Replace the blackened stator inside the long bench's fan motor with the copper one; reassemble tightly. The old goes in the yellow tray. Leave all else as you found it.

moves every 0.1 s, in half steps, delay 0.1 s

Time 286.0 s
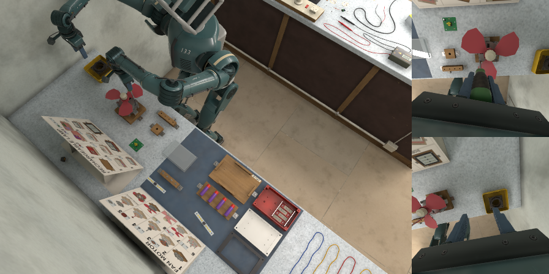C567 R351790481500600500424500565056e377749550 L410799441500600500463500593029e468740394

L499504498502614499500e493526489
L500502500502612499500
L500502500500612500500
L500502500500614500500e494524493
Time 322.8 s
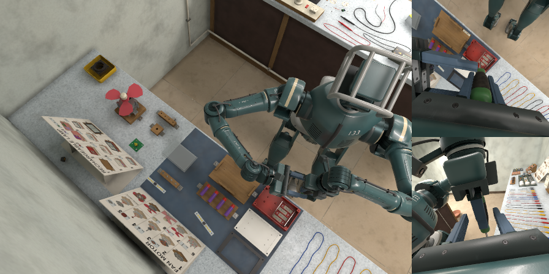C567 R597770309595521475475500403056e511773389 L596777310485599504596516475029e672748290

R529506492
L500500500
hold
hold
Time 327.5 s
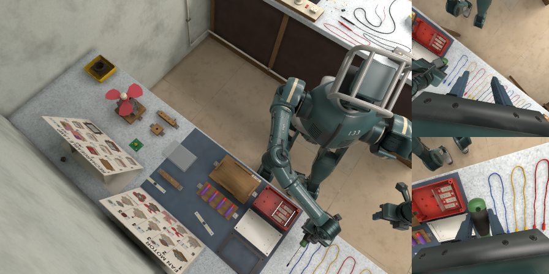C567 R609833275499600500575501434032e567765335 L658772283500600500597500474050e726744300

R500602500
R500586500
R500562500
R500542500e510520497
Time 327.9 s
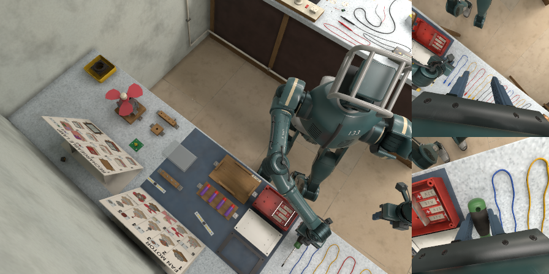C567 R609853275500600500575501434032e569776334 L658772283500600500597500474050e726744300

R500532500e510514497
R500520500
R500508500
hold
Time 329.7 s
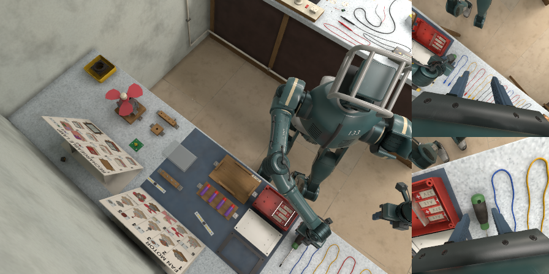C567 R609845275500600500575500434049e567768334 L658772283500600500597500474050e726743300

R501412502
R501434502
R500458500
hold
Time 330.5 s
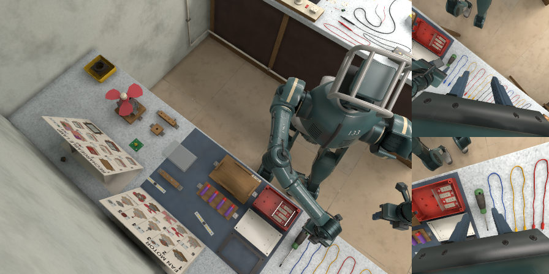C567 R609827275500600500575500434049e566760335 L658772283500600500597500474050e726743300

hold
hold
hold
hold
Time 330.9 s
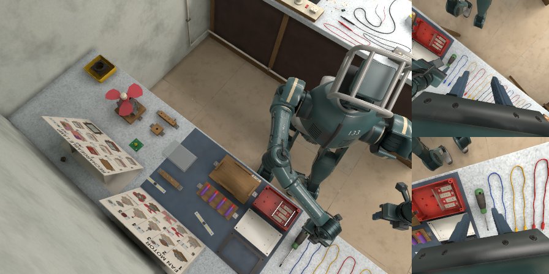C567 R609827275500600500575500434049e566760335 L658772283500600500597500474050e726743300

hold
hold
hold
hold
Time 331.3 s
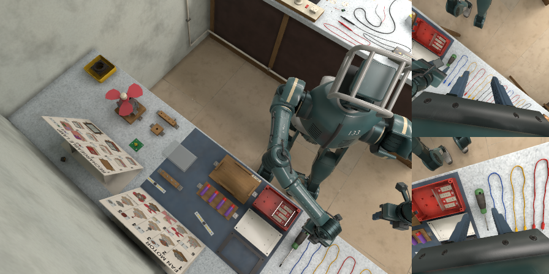C567 R609827275500600500575500434049e566760335 L658772283500600500597500474050e726743300

done
